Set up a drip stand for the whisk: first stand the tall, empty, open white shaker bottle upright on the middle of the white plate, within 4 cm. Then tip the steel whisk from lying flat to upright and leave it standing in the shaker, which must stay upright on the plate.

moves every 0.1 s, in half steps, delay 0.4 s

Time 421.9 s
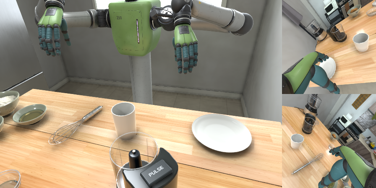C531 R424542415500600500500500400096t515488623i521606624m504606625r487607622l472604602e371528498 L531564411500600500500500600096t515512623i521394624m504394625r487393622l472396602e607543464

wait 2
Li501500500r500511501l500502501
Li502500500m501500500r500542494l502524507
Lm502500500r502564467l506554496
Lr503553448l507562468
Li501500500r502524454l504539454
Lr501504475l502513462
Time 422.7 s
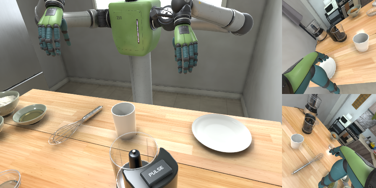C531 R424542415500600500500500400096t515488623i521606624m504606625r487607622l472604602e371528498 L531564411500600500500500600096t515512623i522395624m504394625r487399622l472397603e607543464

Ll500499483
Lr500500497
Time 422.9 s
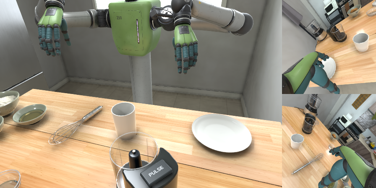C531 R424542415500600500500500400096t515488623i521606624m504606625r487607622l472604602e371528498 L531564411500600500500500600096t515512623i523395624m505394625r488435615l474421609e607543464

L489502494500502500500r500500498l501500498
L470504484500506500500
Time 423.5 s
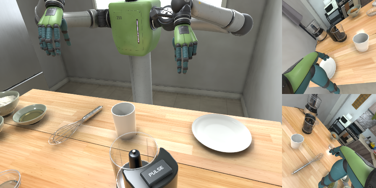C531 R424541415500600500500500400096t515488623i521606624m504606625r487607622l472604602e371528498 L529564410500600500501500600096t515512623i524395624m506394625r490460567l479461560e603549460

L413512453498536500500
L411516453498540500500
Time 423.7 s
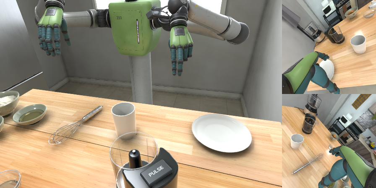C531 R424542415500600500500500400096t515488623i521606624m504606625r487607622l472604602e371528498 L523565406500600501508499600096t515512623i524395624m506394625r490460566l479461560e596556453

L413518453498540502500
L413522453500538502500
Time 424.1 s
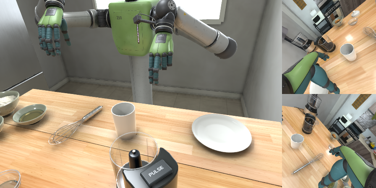C531 R424542415500600500500500400096t515488623i521606624m504606625r487607622l472604602e371528498 L504568396501600501532499595096t515512623i524395624m506394625r490460566l479461560e579564441

L441536467498522502500
L456542476500516502500
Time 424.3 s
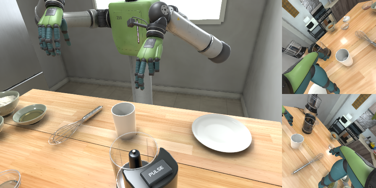C531 R424542415500600500500500400096t515488623i521606624m504606625r487607622l472604602e371528498 L495570391501600500546499589096t515512623i524395624m506394625r490460566l479461560e572567438

L474540485500510502500
L487536492
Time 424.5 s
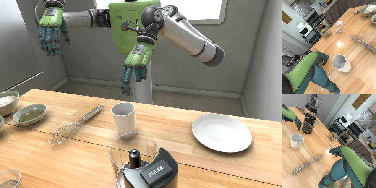C531 R424542415500600500500500400096t515488623i521606624m504606625r487607622l472604602e371528498 L486573387501600501557499582096t515512623i524395624m506394625r490460566l479461560e565568435

L496526497500502500500
L498512500
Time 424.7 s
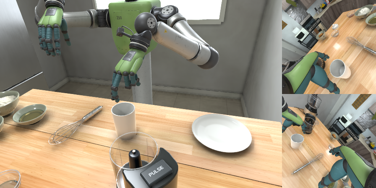C531 R424542415500600500500500400096t515488623i521606624m504606625r487607622l472604602e371528498 L480577383500600500563499578096t515512623i524395624m506394625r490460566l479461560e561570434

hold
hold
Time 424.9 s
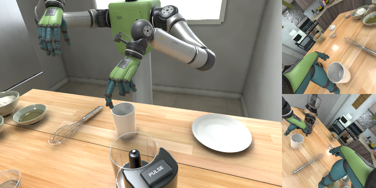C531 R424542415500600500500500400096t515488623i521606624m504606625r487607622l472604602e371528498 L477581382500600500565500576096t515512623i524395624m506394625r490460566l479461560e560572435

L502502500
L500516502
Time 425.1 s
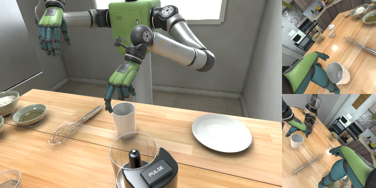C531 R424542415500600500500500400096t515488623i521606624m504606625r487607622l472604602e371528498 L477584382500600501566499575096t515512623i524395624m506394625r490460566l479461560e561572435

L500530502498500500500
L500538502
L500536500t500497501i500506501m500503500
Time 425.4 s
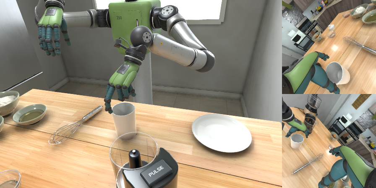C531 R424542415500600500500500400096t515488623i521606624m504606625r487607622l472604602e371528498 L477584382500600501566500575096t515512623i524395624m506394625r490460566l479461560e561572435

L500530500t500492501i500511501m500508500
L500520500t500488501i500514501m500512500
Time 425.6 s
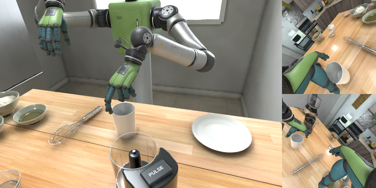C531 R424542415500600500500500400096t515488623i521606624m504606625r487607622l472604602e371528498 L477586382500600500566500575096t515512623i524395624m506394625r490460566l479461560e561574436

L500512500t500489501i500512500m500512500
Lt500489500i500511500m500512500
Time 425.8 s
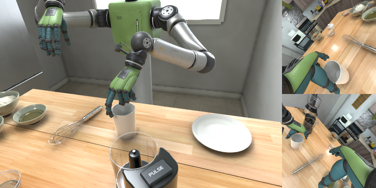C531 R424542415500600500500500400096t515488623i521606624m504606625r487607622l472604602e371528498 L477589382500600500566500575096t515512623i524395624m506394625r490460566l479461560e562575437

Lt500501500i500499500m500512500
Lt500496500i500501500m500501500
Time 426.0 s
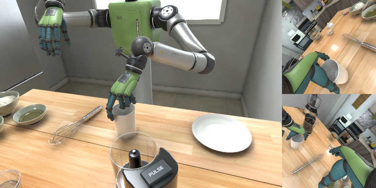C531 R424542415500600500500500400096t515488623i521606624m504606625r487607622l472604602e371528498 L477593382500600500566500575091t515507624i524403626m506399625r490460566l479461560e562577438

Lt500487501i499504500m500502499r500499498l500500498
Lt500476501i499509500m500504499r500500497l500500497
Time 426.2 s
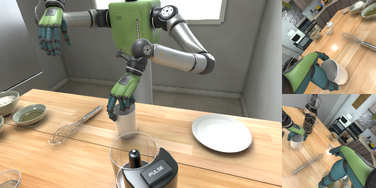C531 R424542415500600500500500400096t515488623i521606624m504606625r487607622l472604602e371528498 L477594382500600500566500575078t515501624i524409625m506407625r490460566l479461560e562577438

Lt501477500i499510500m500509499r500500497l501500497
Lt501478500i499512500m500512499r500500497l501500497
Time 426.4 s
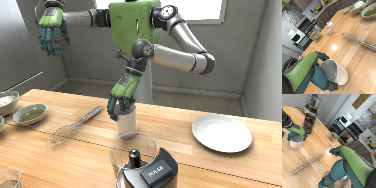C531 R424542415500600500500500400096t515488623i521606624m504606625r487607622l472604602e371528498 L477594382500600500566500575077t515502624i524410625m506409625r490460566l479461560e562577438

Li499513500r500500497
Lr500500497l500500498
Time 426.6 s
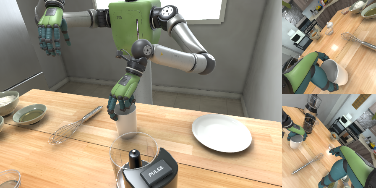C531 R424542415500600500500500400096t515488623i521606624m504606625r487607622l472604602e371528498 L477594382500600500566500575077t515501624i524410625m506408625r490460566l479461560e562577438

L500494500r500500497l500500498
L504476501
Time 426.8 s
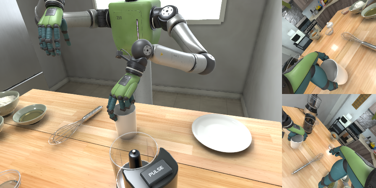C531 R424542415500600500500500400096t515488623i521606624m504606625r487607622l472604602e371528498 L477594382500600500566500575075t515499624i524410625m506407625r490460563l479461557e562577438

L514454501r500499497l500499498
L539440497500504500500
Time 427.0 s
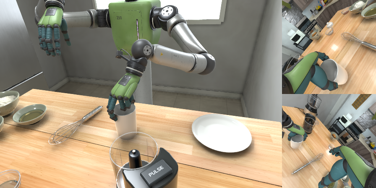C531 R424542415500600500500500400096t515488623i521606624m504606625r487607622l472604602e371528498 L477594382500600500566500575075t515499625i524410625m506408625r490460561l479461556e562577438

L564440494500508500500
L587454494500510500500r500499498l500499498
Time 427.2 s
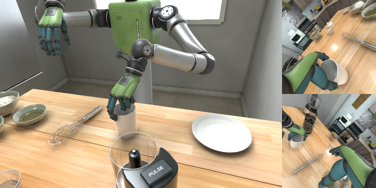C531 R424542415500600500500500400096t515488623i521606624m504606625r487607622l472604602e371528498 L477594382500600500566500575075t515499625i524410625m506408625r490460560l479461555e562577438

L601466492500512500500
L605480491500514500500
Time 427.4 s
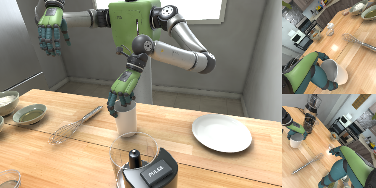C531 R424542415500600500500500400096t515488623i521606624m504606625r487607622l472604602e371528498 L479587382500600500566500575075t515499625i524410625m506408625r490460558l479460553e564573437

L607486491500516500500r499498499l500499499
L609492492502516500500
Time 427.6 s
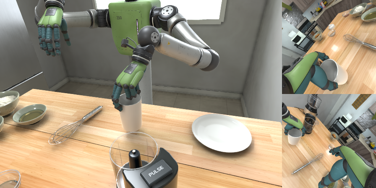C531 R424542415500600500500500400096t515488623i521606624m504606625r487607622l472604602e371528498 L487581381500600499569500573075t515499625i524410625m506408625r490459558l479460553e571570439

L611496492502516500500
L609500492500516500500
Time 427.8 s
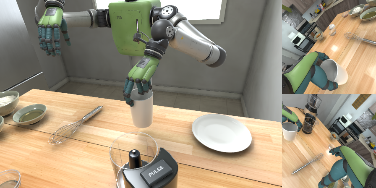C531 R424542415500600500500500400096t515488623i521606624m504606625r487607622l472604602e371528498 L498578381500600499572501569075t515499625i524410625m506408625r490459556l478459551e579567442

L610502490500516500500e555462543
L610506490500516498500
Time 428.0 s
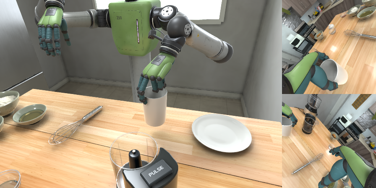C531 R424542415500600500500500400096t515488623i521606624m504606625r487607622l472604602e371528498 L510577380500600499576501565075t515499625i524410625m506408625r490458556l478459551e587564447

L609508492500514498500
L601514492500512500500
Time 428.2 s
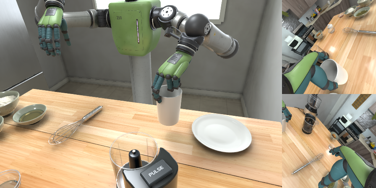C531 R424542415500600500500500400096t515488623i521606624m504606625r487607622l472604602e371528498 L522577379500600500580500560075t515499625i524410625m506408625r490457556l478458551e594561452

L595520493500512500500
L578526494500510498500
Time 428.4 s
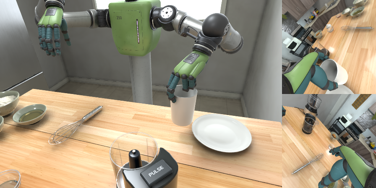C531 R424542415500600500500500400096t515488623i521606624m504606625r487607622l472604602e371528498 L534577378500600500583500555075t515499625i524410625m506408625r490457556l478458551e599556456

L562530495500506498500
L537534497
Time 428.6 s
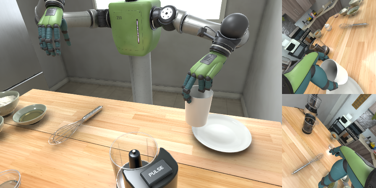C531 R424542415500600500500500400096t515488623i521606624m504606625r487607622l472604602e371528498 L546578377500600500586500551075t515499625i524410625m506408625r490457556l478458551e603553460

L520534500500502500500
L508520499
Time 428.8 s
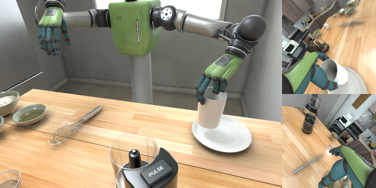C531 R424542415500600500500500400096t515488623i521606624m504606625r487607622l472604602e371528498 L556580376500600500588500547075t515499625i524410625m506408625r490457556l478458551e604551462

hold
L498500500
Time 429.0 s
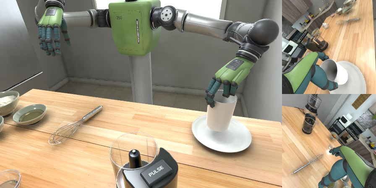C531 R424542415500600500500500400096t515488623i521606624m504606625r487607622l472604602e371528498 L562584376500600500589500545075t515499624i524410625m506408625r490457556l478458551e605551463

hold
hold
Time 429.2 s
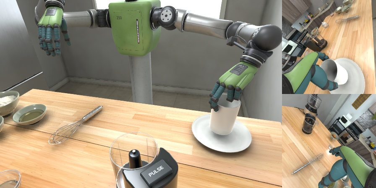C531 R424542415500600500500500400096t515488623i521606624m504606625r487607622l472604602e371528498 L563587376500600500589500545075t515499625i524410625m506408625r490457556l478458551e606551464

hold
L498510502
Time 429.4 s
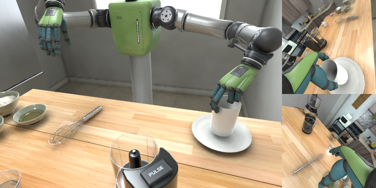C531 R424542415500600500500500400096t515488623i521606624m504606625r487607622l472604602e371528498 L563587376500600500589500545075t515499625i524410625m506408625r490457556l478458551e605551464

L498522502
L498524500
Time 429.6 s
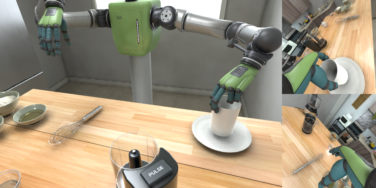C531 R424542415500600500500500400096t515488623i521606624m504606625r487607622l472604602e371528498 L563588376500600500589500545075t515499625i524410625m506408625r490457556l478458551e605551464

L498520500t500484500i499509500m500509499
L500512500t500495500i500503500m500503500
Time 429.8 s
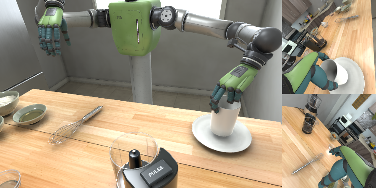C531 R424542415500600500500500400096t515488623i521606624m504606625r487607622l472604602e371528498 L563588376500600500589500545075t515499625i524410625m506408625r490457556l478458551e606551464

Lt500501500i500499500m500499500
Lt500501500i500498500m500498500
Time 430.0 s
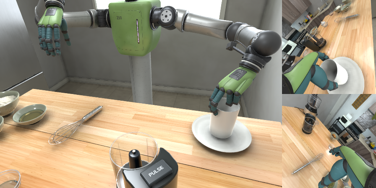C531 R424542415500600500500500400096t515488623i521606624m504606625r487607622l472604602e371528498 L563591376500600500589500545075t515499625i524410625m506408625r490457556l478458551e606552464

Lt500501500i500498500m500498500
Lt500501500i500497500m500497500
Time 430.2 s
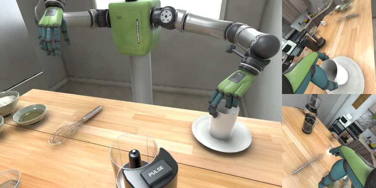C531 R424542415500600500500500400096t515488623i521606624m504606625r487607622l472604602e371528498 L563592376500600500589500545075t515499624i524410625m506408625r490457556l478458551e606552464

Lt500505500i500493500m500495500r500501501l500501501
Lt500508500i500494501m500492500r500501502
Lt500506500i500494500r500502506l500501504
Li500496500r500501505l501503505
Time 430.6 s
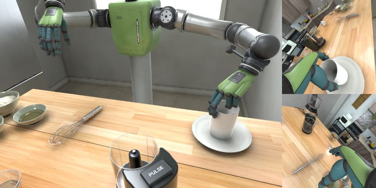C531 R424542415500600500500500400096t515488623i521606624m504606625r487607622l472604602e371528498 L563593376500600500589500545080t515502624i524407625m506405625r490457556l478458551e606552464

Ll501501506
Lm501500500r500502503
